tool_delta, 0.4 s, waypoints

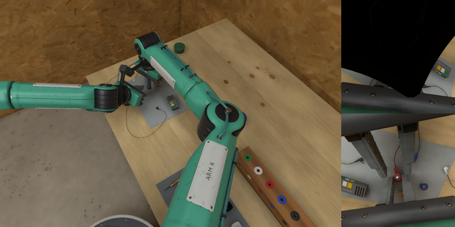R -96 692 546, -5 100 -8, -80 1 60, 16. L -119 674 517, 47 63 62, 79 0 -61, 28. Camera 725, -2 86 52, 100 2 0

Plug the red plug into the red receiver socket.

R500500515500500500484 L509501444500500500517
